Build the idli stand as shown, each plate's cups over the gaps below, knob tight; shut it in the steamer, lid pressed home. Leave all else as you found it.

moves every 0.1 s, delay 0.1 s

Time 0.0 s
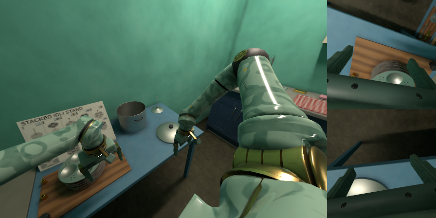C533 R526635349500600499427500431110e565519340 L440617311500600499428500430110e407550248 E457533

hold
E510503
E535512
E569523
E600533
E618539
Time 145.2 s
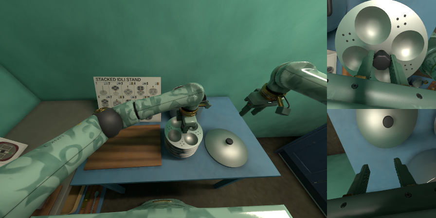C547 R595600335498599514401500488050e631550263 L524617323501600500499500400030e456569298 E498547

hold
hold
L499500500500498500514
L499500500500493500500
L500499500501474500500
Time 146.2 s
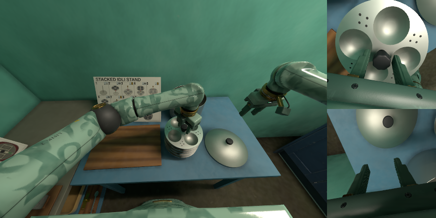C547 R595600335498599514401500488050e631549263 L524617323500600500571500429044e455567300 E498547

L500500499500442499500
L499499499500442499500
L499499499500443500500
L500499500499443500500
L500499500499442499500
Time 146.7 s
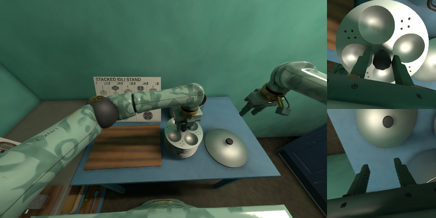C547 R595600335498599514401500488050e631549263 L523617323500600501596500528044e454561301 E498547

L500500500500443500500
L499500499500442500500
L500499499500442500500
L500499499500442500500
L500499499500443500500
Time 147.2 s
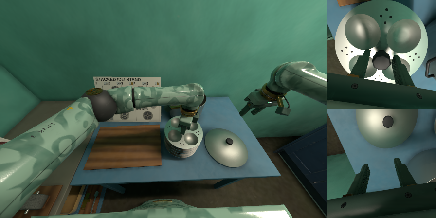C547 R595600335498599514401500488050e631550263 L523617323500600500522500598044e454555303 E498547

L500499500500443499500
L500499500500442499500
L500500499500442500500
L500500499500442500500
L500499499500442499500
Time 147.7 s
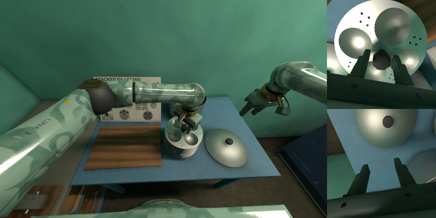C547 R595600335498599514401500488050e631549263 L524617323500600501425499566044e455549304 E498547

L499499500500443499500
L499499500500442500500
L500500500500446500460
L500499499500464500460
L500499499500484499469
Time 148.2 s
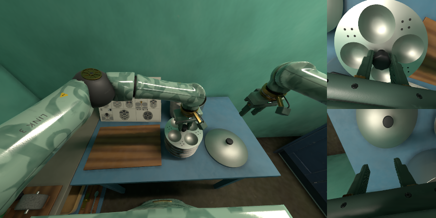C547 R595600335498599514401500488050e631550263 L524617324500600501404500472030e457542304 E498547

hold
hold
L500499499500500500500
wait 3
L500500499500512500500
L500502499500534500500
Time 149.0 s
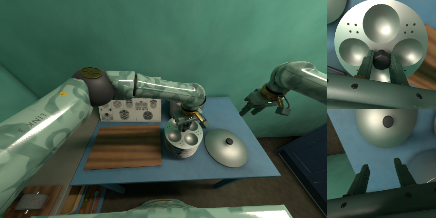C547 R595600335498599514401500488050e631549263 L524617323500600500406500465030e457541304 E498547

L500504499500550500500
L500505499500554500500
L500505499500555500500
L500505499499555500500
L500505499499556501500
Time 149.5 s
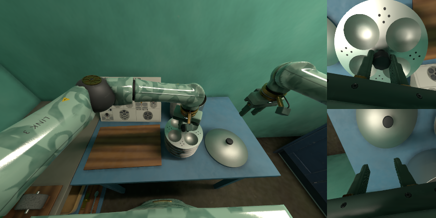C547 R595600335498599514401500488050e631550263 L524617324500600501410500544030e456547304 E498547

L500504499500556501500
L500504499500556500500
L500505499500556500500
L500505499500556500500
L500504499500556501500
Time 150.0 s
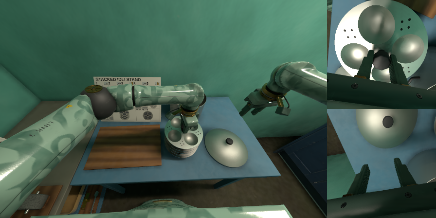C547 R595600335498599514401500487050e631550263 L524617324500600500491500600030e455554303 E498547

L500504499500556501500
L500505500500556500500
L499505500500548500500
L499505500500533500500
L500504500500523500500
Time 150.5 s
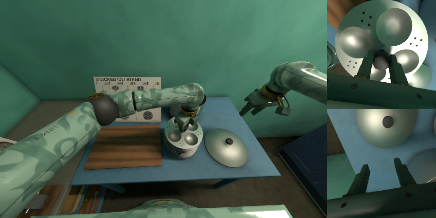C547 R595600335498599514401500488050e631550263 L524617324500600500577500564030e455559302 E498547

L500505500500521500500
L500505500500520500500
L499505500500519500500
L499505500500519500500
L499505500500520500500
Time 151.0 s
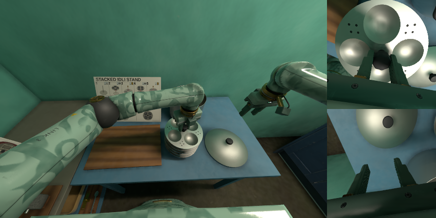C547 R595600335498599514401500488050e631550263 L524617324500600500595500532030e455561302 E498547

L499505500500520500500
L500505500500519500500
L500500500500493500500
hold
hold
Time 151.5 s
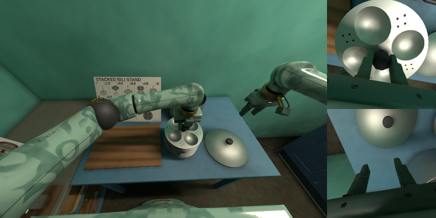C547 R595600335498599514401500488050e631550263 L524617324501600500599499511030e455562301 E498547

hold
hold
L499500500500499500500
L499500500500498500520
L499499500
R498500499 L500497499
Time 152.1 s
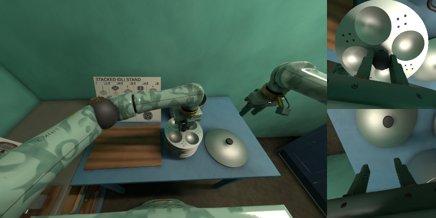C547 R595600335498599514401500488050e631549263 L523617324501600500598499519045e454562301 E498547

R491499499501499500500 L500490499
R480497498502498500500 L499481499
R467496496504497501500 L494471500500499500500
R456496495505495501500 L487466499500498500500
R450497494506494501500 L472473498500495500500
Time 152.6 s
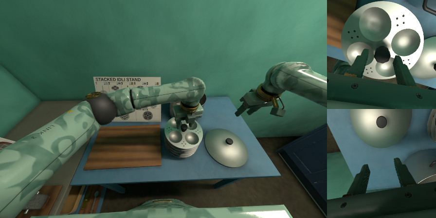C547 R587599334497599517401500485050e630550264 L523610323501600500598499520050e453557303 E498547

R449498494506495501500 L459485496500493500500
R447500494506495502500 L450493495499491500500
R447502495506494502500 L447497495499491501500
R449504494506494501500 L447499495499491501500
R449506494506495501500 L447500495499491500500
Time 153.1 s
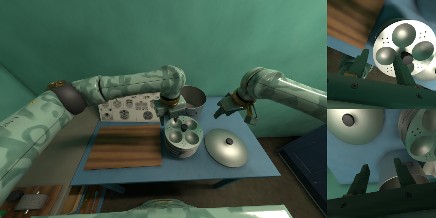C547 R560599330492596527403499475050e624554274 L502602322501600501595499532050e431551305 E498547

R449507494506495502500 L447499495499491500500
R449509494506494502500 L446499495499490501500e451500484
R451510494505494501500 L446499495500490501500
R455510495505495501500 L446499496500491501500
R465508496504496501500 L447499496499491500500
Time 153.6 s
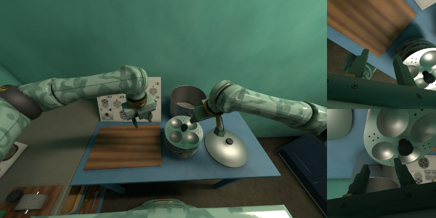C547 R533603326487593535406500465050e610562288 L474601319501600501588499548050e404550297 E498547

R477506497503498501500 L447499495499490500500
R489503498502499501500 L447499495500490501500
L448499495500491501500
R500500499 L449499495499491501500
L453499496499492500500
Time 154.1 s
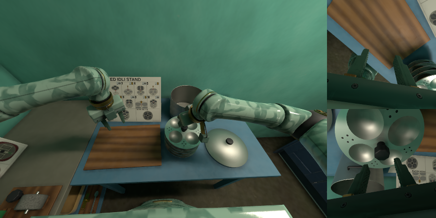C547 R521606325484591539408500462050e602566293 L445600317501600501578499563050e382548281 E498547

L463499497500494500500
L474499497500496501500
L487499498
L496500499500499501500
L500500500
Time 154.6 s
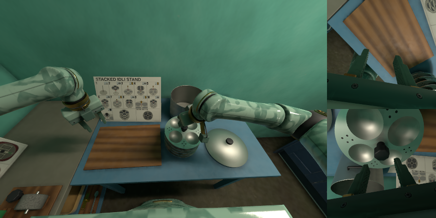C547 R521606325484591539408500462050e602566293 L428600315501600500571499570050e373547269 E498547

hold
R500500499
R499506499500500501500
R497512498500500502500
R497516498500500502500
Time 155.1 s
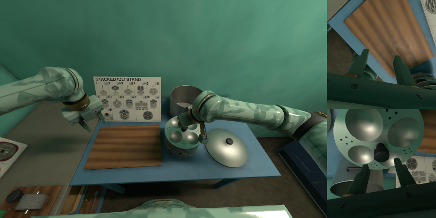C547 R521607325483590539407499462050e602567293 L428600315500600500571500570050e373547269 E498547

R498517498
R500514499
R500511499
R500507499
R500503500
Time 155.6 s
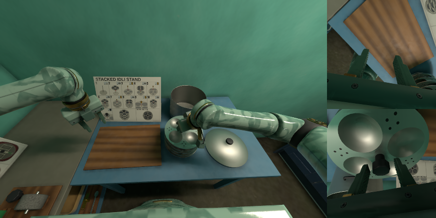C547 R520615324482590539408498462050e602572290 L428600315500600500571500570050e373547269 E498547

hold
hold
R500500499500500500460
R500500499500500500460
R500500499500500500462
hold
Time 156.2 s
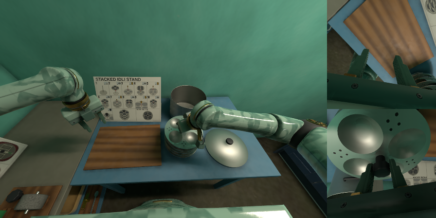C547 R520615324482590539407498462030e602572290 L428600315500600500571500570050e373547269 E498547

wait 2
R500491499
R499481499
R499465501501500501500
R499450500
R500443499
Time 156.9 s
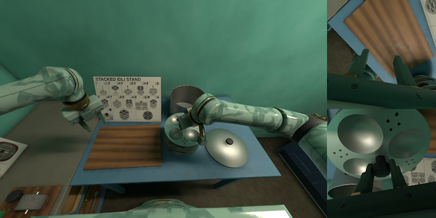C547 R520606324482590538408497462030e602568291 L428600315500600500571500570050e373547269 E498547

R500441500
R499440500501501501500
R499440501
R501444507e496466506
R504452515501501500500e498474503
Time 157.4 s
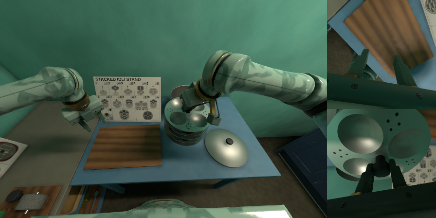C547 R521578324482590539407498462030e602547298 L428600315500600500571500570050e373547269 E498547

R507466528501503501500
R510479540501505501500
R512489548501506500500
R513495551501506500500
R513497551501506500500
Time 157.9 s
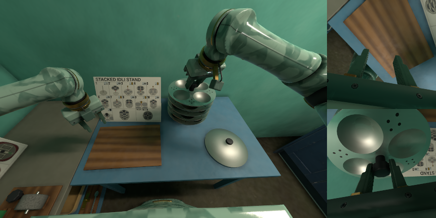C547 R525566344485590540405498469030e599541299 L428600315500600500571500570050e373547269 E498547

R514496552501506500500
R513496552501506500500e481507509
R513496551501506501500e478506510
R512497547501505501500e477501510
R510495541502505500500e477496509
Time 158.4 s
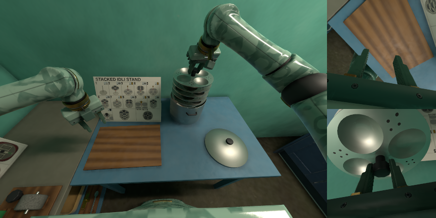C547 R532567372488591541402496479030e590544304 L428600315500600500571500570050e373547268 E498547

R507495531502504500500e480495507
R505495520e487495504
R503495509501501500500
hold
hold
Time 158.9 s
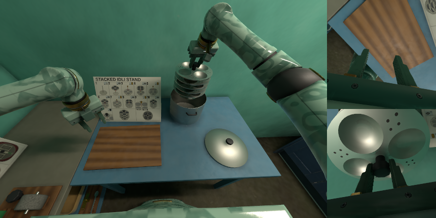C547 R535567386490590542401497484030e581543307 L428600315500600500571500570050e373547268 E498547

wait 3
R499495498
hold
hold
R500496498501500500500
hold
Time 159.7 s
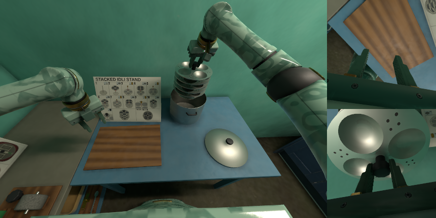C547 R534566385490590542401497484030e581542307 L428600315500600500571500570050e373547269 E498547

hold
hold
hold
R501504499499500499500
R501513500498500499500
R501524500498500499500
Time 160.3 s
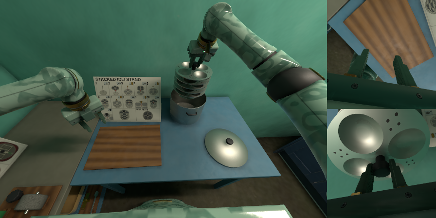C547 R534567386491590542401498484030e580543307 L428600315500600500571500570050e373547269 E498547

R501531499499500499500
R501539498
R500543498
R500546498500500500500
R501546498
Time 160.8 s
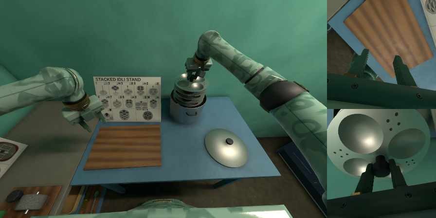C547 R535587386492591540401498484030e581553306 L428600315500600500571500570050e373547269 E498547

R500543498
R500536498
R500526498
R500518498
R500511498
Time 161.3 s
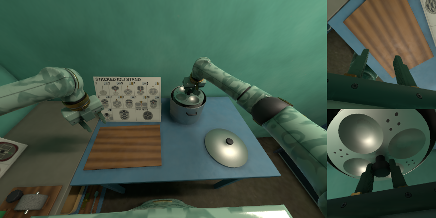C547 R535610386492591540401499484030e580564304 L428600315500600500571500570050e373547268 E498547

R500507498
R500503498
hold
R499498499
hold
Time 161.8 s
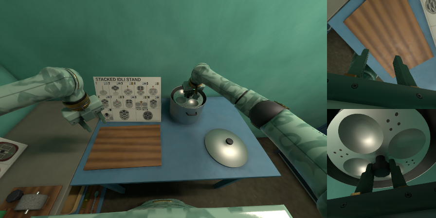C547 R535615386492591540401498484030e580567303 L428600315500600500571500570050e373547269 E498547

hold
hold
R500497499
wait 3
R500496498
hold
R500496499
hold
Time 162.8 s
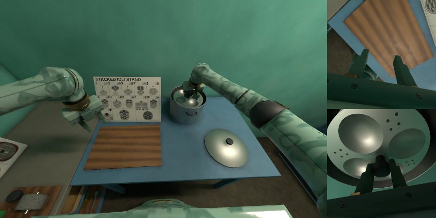C547 R535615386492591540401498484030e580567303 L428600315500600500571500570050e373547268 E498547

R500499500500500500526
hold
R500501498
hold
R501499499
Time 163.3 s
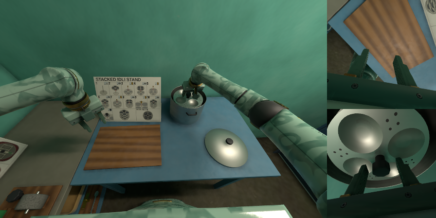C547 R535615386492591540401498484056e580567303 L428600315500600500571500570050e373547269 E498547

R500489500
R501477498500500500504
R505467492500501500500
R512464484500503500500
R522471472500506500500
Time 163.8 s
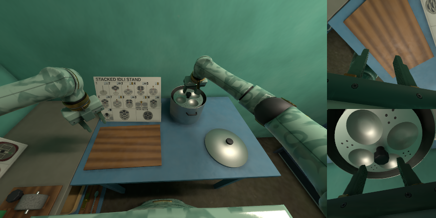C547 R536605384492591540401498485060e582564304 L428600315500600500571500570050e373547269 E498547

R530480461500508500500
R534486456500509500500
R535490455500509500500
R535495454499509500500
R535499454499509500500
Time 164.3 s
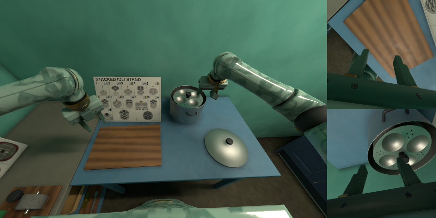C547 R553595364498591542400498500060e604561293 L428600315500600500571500570050e373547269 E498547

R535505454499509499500
R535511454499509500500
R533517456499508500500
R533521457499508500500
R532526458500508500500
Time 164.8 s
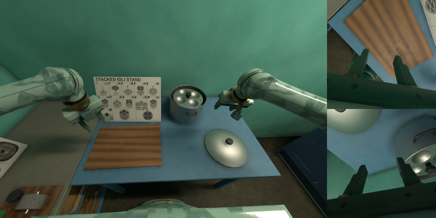C547 R571600341504591542401498515060e624558274 L428600315500600500571500570050e373547269 E498547

R530530460500508500500
R525536466499507500500
R521543473499506500500
R516548481500504500500
R510547487500502499500
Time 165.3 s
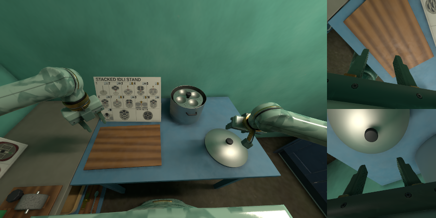C547 R585620324509591541404497528060e633555255 L428600315500600500571500570050e373547269 E498547

R505538493
R501525498
R500512499
hold
hold
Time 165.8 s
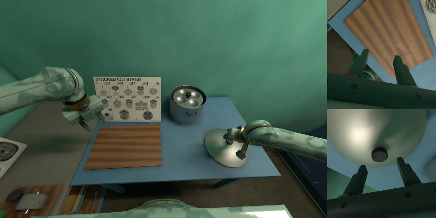C547 R586635321510591540404498529060e633560253 L428600315500600500571500570050e373547269 E498547

R500499500
hold
R500500500
R500500501
hold
R500500501
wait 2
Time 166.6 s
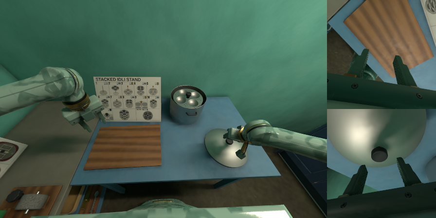C547 R586635321510591540404498529060e633560253 L428600315500600500571500570050e373547269 E498547

R500500499
R499505500
R497511501
R498515502501501501500
R499516501
R499513500
